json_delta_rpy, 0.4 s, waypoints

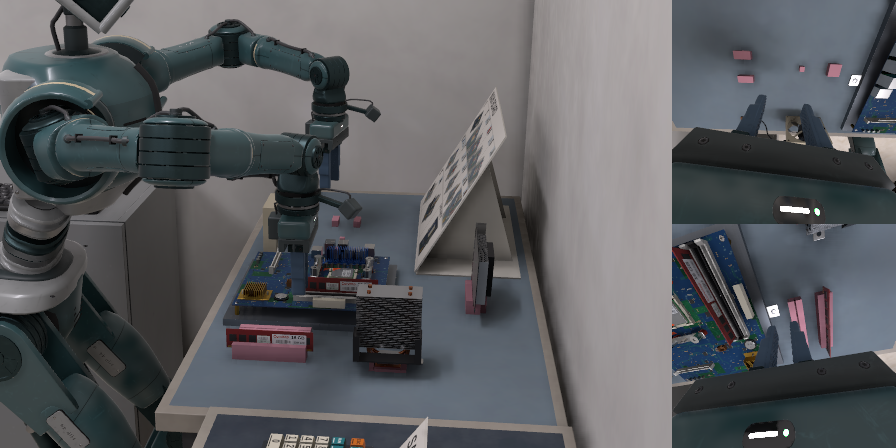R 397 -201 93, 1 1 -100, -11 -99 -1, 18. L 441 264 124, 0 0 -100, -29 -96 0, 49. Base. Camera 448 -1676 708, 0 94 -33, 100 0 0

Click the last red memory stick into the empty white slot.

{"right": {"position": {"x": -45.1, "y": -68.4, "z": -16.1}, "rotation": {"roll": -0.6, "pitch": 0.5, "yaw": -0.1}}, "left": {"position": {"x": 0.0, "y": -0.2, "z": 0.3}, "rotation": {"roll": 0.1, "pitch": 0.0, "yaw": 0.0}}, "base": {"forward": 0.1, "left": 0.1, "turn_left": 0.0}}
